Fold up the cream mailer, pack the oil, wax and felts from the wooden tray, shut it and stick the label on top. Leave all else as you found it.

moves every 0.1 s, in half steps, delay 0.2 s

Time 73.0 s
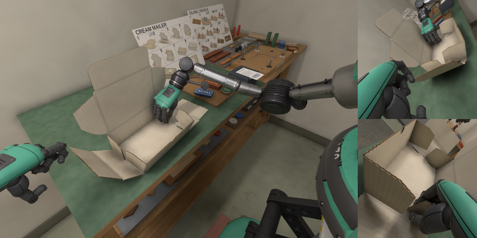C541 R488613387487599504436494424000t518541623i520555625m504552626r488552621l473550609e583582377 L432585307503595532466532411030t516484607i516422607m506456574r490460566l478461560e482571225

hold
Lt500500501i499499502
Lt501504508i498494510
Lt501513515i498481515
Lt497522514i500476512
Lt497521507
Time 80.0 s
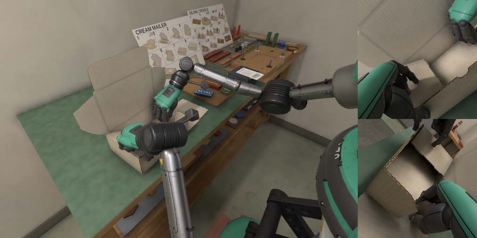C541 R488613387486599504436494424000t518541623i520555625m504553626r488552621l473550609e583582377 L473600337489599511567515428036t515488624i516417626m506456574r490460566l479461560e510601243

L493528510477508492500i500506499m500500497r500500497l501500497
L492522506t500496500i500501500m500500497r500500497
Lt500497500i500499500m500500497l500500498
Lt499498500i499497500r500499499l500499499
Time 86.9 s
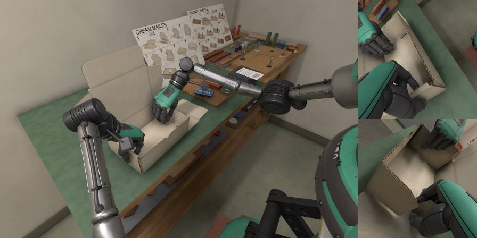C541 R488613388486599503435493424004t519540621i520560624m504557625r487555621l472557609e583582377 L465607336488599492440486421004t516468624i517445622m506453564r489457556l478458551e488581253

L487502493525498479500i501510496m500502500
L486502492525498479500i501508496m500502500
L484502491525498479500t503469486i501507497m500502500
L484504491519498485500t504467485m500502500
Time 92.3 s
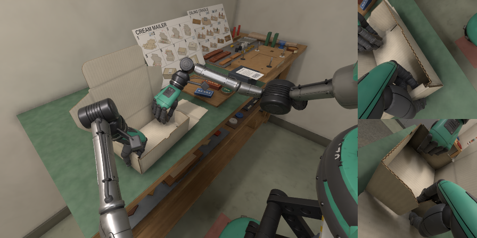C541 R488613388485599503435493424004t518540621i520560624m504557625r487555621l472557609e583582377 L465612336478595480442471424000t515466623i518448621m506454562r490456556l478458551e488580256

L493484499499498499500
L493480499501498499500t502481494
L491478497501498499500
L490478496503498497500t502479492i501512495
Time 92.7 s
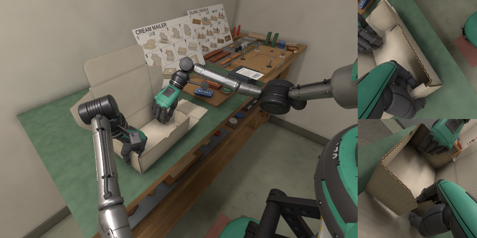C541 R488613388485599503435492424004t519540622i520560624m504557625r487555621l472557609e583582377 L465610336477595478442469425000t515465623i517446622m506454563r490455557l478458551e487579256

L489480498505496494500
Ri500499501 L487486496510496493500i502511496r500501499
Ri500498501m500502500r500506500l500506500 L487492493512496490500t503477491
hold
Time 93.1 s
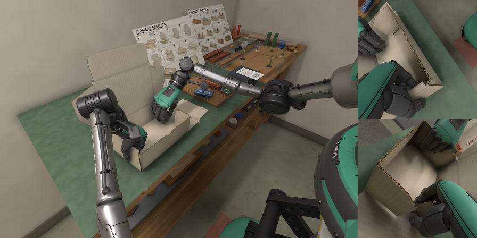C541 R487613388485599502436491424005t516538622i521560624m504557625r487555621l472557609e583582377 L465607336477595479441469425001t515467624i517448622m506454563r490455558l478458551e487578257

L486494495508494494500
L487494496
hold
hold
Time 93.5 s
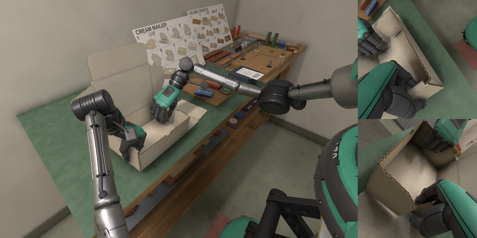C541 R487613388485599501436491424008t516538623i521561624m504559625r487561621l472563609e583582377 L465606336479596481440473425001t515468625i517449622m506454563r490454558l478458551e487578256

L489504498506494497500t502478492i501507496
L490512499t502481494i501505498
L492516500504496498500t502483495i501503499
Rm500497500r500493500l500494500 L493518502501496499500t501485495i500502499
L494520503500496500500t501487496
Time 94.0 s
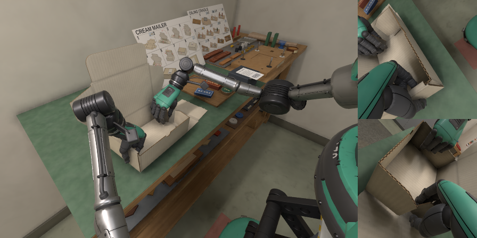C541 R487613387485599501436491424008t515537623i520561624m504559625r487561622l472563609e583582377 L465608336479596481441472424001t515467624i517448622m506454563r490455558l478458551e487579256

L496520504500498500500t501491497i500502499m500501500r500501499
L497514506t500497500i500501500m500500501r500501500
L499506507501498499500t500502500i500499500r500499500
Rm500501500 L500504508501498499500t500503500i500499500m500499500
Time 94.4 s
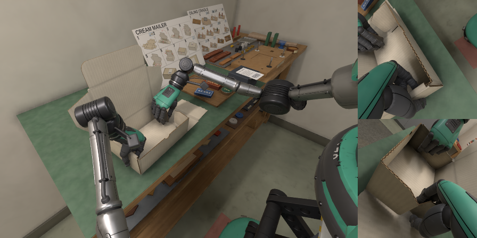C541 R487613388485599502436492424006t515537622i520561625m504556625r487555622l472557609e583582377 L464611335479596480442471424001t515466624i517446623m506454563r490455558l478458551e488580255

Rt500499501 Lt500503500i500498500
Rt500498501i500498500 L499504507t500502500i500497500
L497502506500500500500t500503500i499495501m500501502r500502502l500501501
Rt500497501 L497492506501500499500i499494502m500501504l501502505
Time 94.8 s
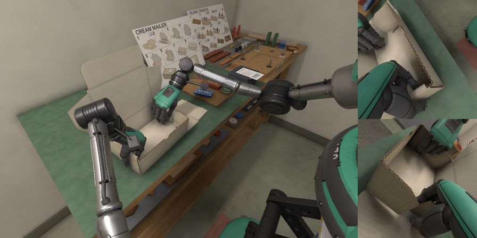C541 R487613388485599502436492424006t515538622i520561625m504557625r487554622l473557609e583582377 L465611336479596481442473423006t515471625i517445623m506454563r490454558l478458551e488580255

Rt500496501 L496482504503500497500i499494502m500502506r500502504l500501503
Ri501498500 L496476504503500497500i499495501m500501504l501502503
L494478503501500496500t500499500m500502505r500503504l501502503
Rt500497501 L496488504m500501504r500502504
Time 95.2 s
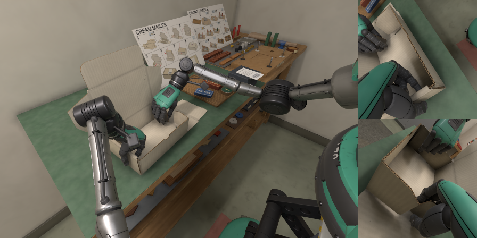C541 R487613388485599503436492424006t515538622i520562625m504557625r487554622l473557609e583582377 L465609336480596483442474423012t515473625i516438625m506455567r490457560l478460555e487580255

Rt500499501i500497500 L496498504r500502503l500500502
Rt500500501i500496500 L497504506500500500500i500499500m500500502
Rm500499500 Ll500500501
Rt500498501i500496500 L497506503501500499500t500496500i500501500l500500502
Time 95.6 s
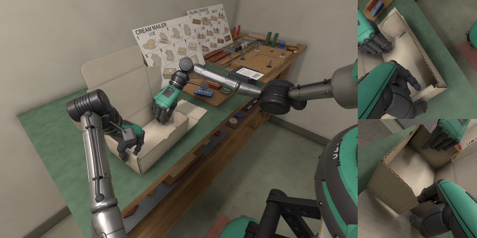C541 R487613388485599503436492424007t515538622i521562625m504557625r487554622l473557609e583582377 L465605336482597484441476423012t515473625i515435625m506457572r490459565l479462558e487579256

Rt500496501i501497500m500501500 L494504497508500494500t500494500i500503501m500499501
Ri501498500m500501500 L493502493514500491500t500494500
Rt500495501 L494504495511500491500t500501500i500505500
Rt500494501i500499500 Lt500496499i500505499
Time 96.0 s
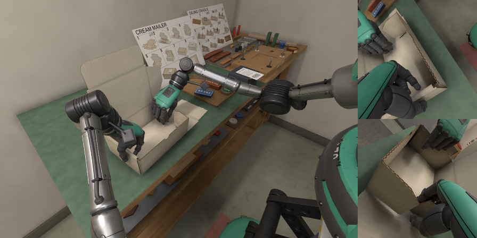C541 R487613388485599502436492424006t515538623i520562625m504556625r487554622l473557609e583582377 L465604335483598486441479422009t515470625i515435625m506457574r490460566l478461560e487579254

Lt501490497i501509497m500501498r500500499l501499498
Rt500496501i500498500 Lt501488497i501509497m500500497r500500497l501500497
Rt500499501i500497500m500499500 Lt502485495i502511496l501500497
Rt501500501i500496500 Lt502484495i502509497m500500497r500500497l501500497
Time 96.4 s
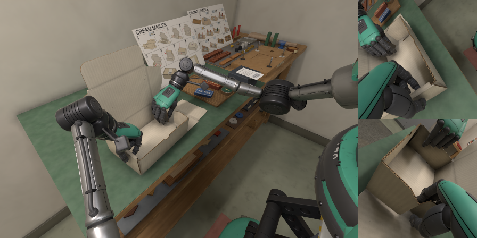C541 R487613388485599502436492424007t515538622i520562625m504557625r487554622l473557609e583582377 L464604335486599491440485421003t515466624i516442625m506456574r490460566l479461559e487580252

Lm500500497r500500497
L496508504m500500497l500500498
Rt500498501i501497500 L496514504m500500497r500500497l500500498
Rt500496501i501498500m500501500 L496522504501500499500t502486495i501509496m500500497l500500498
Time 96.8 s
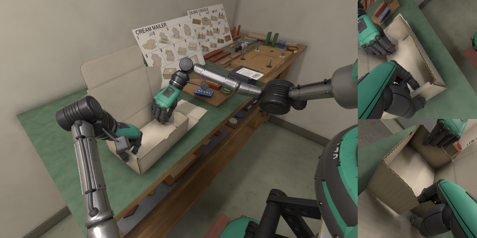C541 R487613388485599502436492424006t515538622i520562625m504556625r487554622l473557609e583582377 L464604334486599491440484421000t515465624i517445624m506454571r490460562l479461556e487580252

L497530503m500500497r500499497l500499498
Rt500495501 L497536503500500497500
Rt500494501i501499500 L496540502500500497500i501506498m500500498l500499499
Rt500495501i500498500 L496544502501500496500i501507498m500501499r500499499l500499499
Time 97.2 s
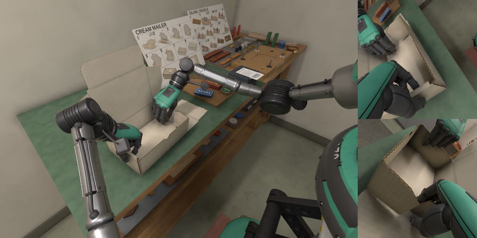C541 R487613388485599503436492424006t515538622i520562625m504557625r487554622l473557609e583582377 L464605335486599493441486421000t515465624i517446623m506453567r490460558l479460553e488581252

Rt500498501i500497500 L494548500
Rt501499501i500496500m500499500 L494554497m500502500r500499499l500499499
Rt501500501i501496500 Lr499499499
Lr499499499
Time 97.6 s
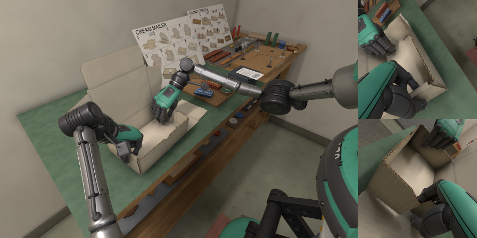C541 R488613388484599502436492424007t515538622i520562625m504557625r487554622l473557609e583582377 L465607335487599494440487421002t515469625i517450622m506453561r490459557l478459552e488582251

Rt501498501 Li500502499
Rt501496501i501496500m500501500
Rt500495501i501497500 L491544492501498493500r500499500
Rt500494501
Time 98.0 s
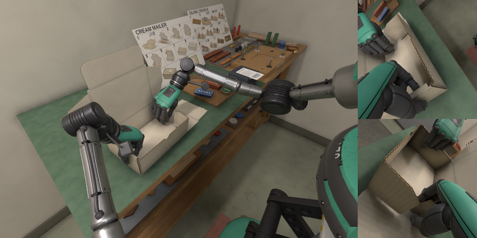C541 R488613388484599502436491424005t515539622i520563625m504556625r487554622l473557609e583582377 L465608336486599493440486421003t515471625i518451621m506454559r490458556l478458551e488582252

Ri501498500 L491542492t501484496m500500502
L491534492t500495499i500501500m500500501
Rt501498501i501496500 L491524492t500501500i500499500r500501500
Rt501499501m500499500 L491514492i500498500m500500501
L490502490t501499500i500499500
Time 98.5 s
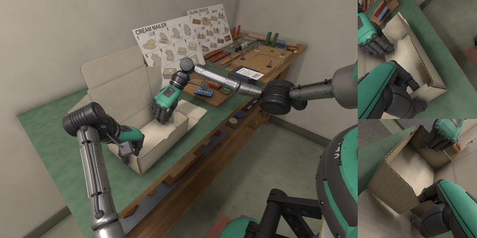C541 R488613388484599502436491424007t515538622i520562625m504557625r487554622l473557609e583583377 L465608336486599493440486421004t514472625i517451622m506454559r490457556l478458551e488582252

L490484493t501499500
Rt500498501 L491468495t500501500i499497501m500501501r500500501l500500501
Rt500497501i500497500m500501500 L493456499t500506499i499488501m501503504r500500503
Rt500496501i500498500 L493454502501498499500t500500499i499492501m501501504r500500503l500501501
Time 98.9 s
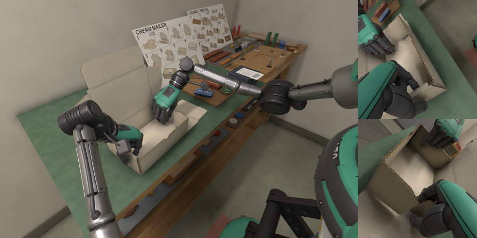C541 R487613388485599502436492424006t515538622i521562625m504556625r487554622l473557609e583583377 L465605335488599493441487421007t515472625i517446623m506454560r490458556l478458551e488581251

Rt500495501 L490456502503490494500t500503499i499487501m500501507r500500504l501503503
L486460498503478491500t500501500i499494501r500500504l501501503
Rt500496501 L478466491505462486500t500507500i499491501m500501507l501500503
Rt500499501i500497500 L473468488505450483500t500503500i500496501m500500505r500500502l500499504
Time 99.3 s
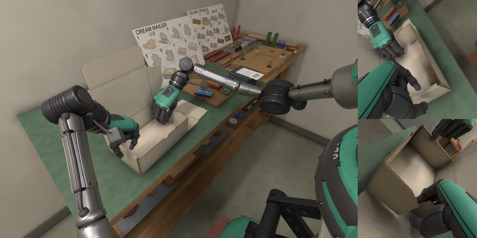C541 R487613388485599503436492424007t515538622i520561625m504557625r487554622l473557609e583582377 L464595334490599494444490418016t515475624i516433624m506456566r490458561l478461554e486578252

Rt500500501m500499500 L470470485506446481500t500507500i500492500m500500505r500500502
L470472485508448483500t500508500i500492500m500500502l500500502
L480486492505466489500m500500502r500501501
Rt500497501i501497500 Lr500501501l500501501
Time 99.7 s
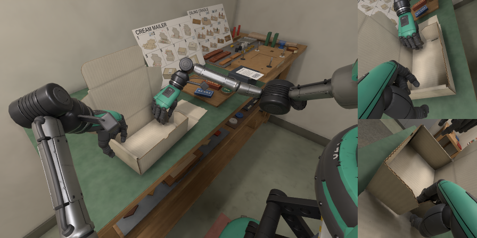C541 R487613388485599503436492424006t515538623i520562625m504557625r487554622l473557609e583582377 L459587330503600497474498403026t515482624i515425625m506457573r490458564l478460558e486579248

Rt500496501i501498500m500501500 Lt500501500
Rt500495501 Lr500501501l501500501
Ri500499500 Ll501500501
Rt500494501
Rt500495501i500498500 L499504504r500500501
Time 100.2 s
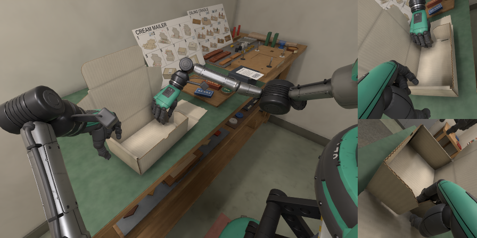C541 R487613388485599503436492424007t515538622i520562625m504557625r487554622l473557609e583582377 L458585329507600500484501401033t515487624i515420625m506457574r490460566l479461560e486580246

Rt500499501i501497500m500499500 L502504504
Rt501500501i501496500
hold
Ri500496500
Rt500497501i500497500
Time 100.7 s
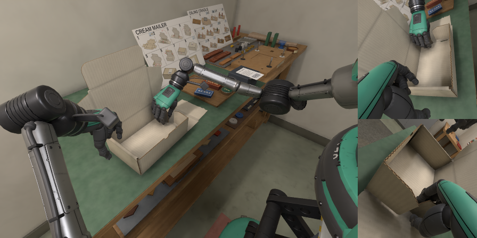C541 R487613388485599503436492424006t515538623i521562625m504556625r487554622l473557609e583582377 L459585329507600499484501401033t515487624i515420625m506457574r490460566l479461560e486580246

Rm500501500 Li500499500
Lt500504501i501494501m500499508r500501502
Lt500513501i503485501m498490530r500502518l501503510
Lt500520500i505482500m498462546r498481546l500495533
Lt501520498i505485499m498441538r497450551l496466546
Li503491498m500450517r498439532l492437530
Li501494499m500477502l494444507
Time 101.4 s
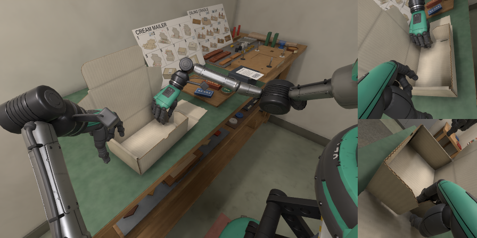C541 R487613388485599503436492424007t515538623i521562625m504557625r487554622l473557609e583582377 L459585329507600499484501401060t515500626i518405626m504445608r490460591l479464575e486580246

Lm500491499r500479499l497469494
Lr500490498
Rt500496501i500498500 Ll500497498
hold
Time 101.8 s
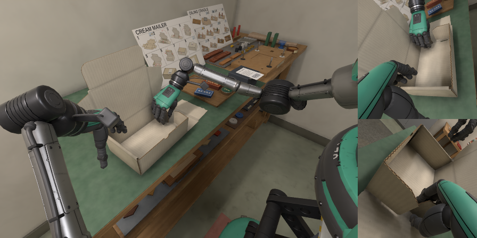C541 R487613388485599503436492424007t515538623i521562625m504557625r487554622l473557609e583582377 L459585329507600499484501401096t516512623i521395624m504396625r487399623l472399604e486580246

Rt500495501
hold
Rt500498501 L493506504499498499500t499498501i500502501m500503500r500502500l499499499
Rt501500501i501497500m500499500 L481500496501484493500
L467494486504466487500t500496501i500505501r500502500l499500500
L458490477504456484500t500497501i500505501m500502500r500503500
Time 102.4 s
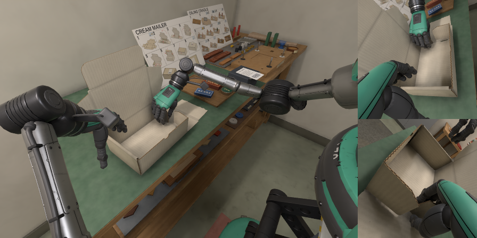C541 R487613388485599502436492424007t515537622i520561625m504557625r487554622l473557609e583582377 L459585329507600499485500401096t515512623i521394624m504394625r487394621l473399604e486580246

Rt500497501i500497500 L455490477502454483500t500492502i500506501m500504501r500506500l499500500
Rt500496501m500501500 L455490477502454483500t500496500i500502500m500505500r500504500
Rt500495501i500498500 L455492477502454483500t500497500i500502500m500501500r500506500l500502501e504504490
L454490479505454483500t500502499m500501500r500502500
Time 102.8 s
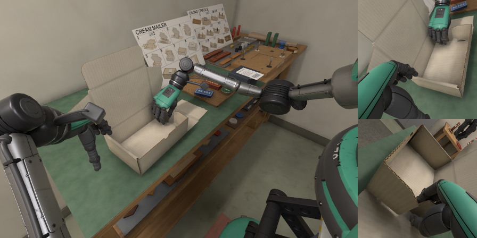C541 R487613388485599503436492424006t515538623i521562625m504556625r487554622l473557609e583582377 L452582325516599505512503401092t515506625i521401626m504398625r488399621l472402606e486580242

Rt500494501i501499500 L453490480504452481500t500497500i500504500m500505500r500504500l500501501
Rt500496501i500498500 L449492490502458483500t500496500r500503500
Rt500499501i500497500m500499500 L446496507501466487500m500505500
Rt500500501 L443504534500478494500t500496500i500501500m500501500
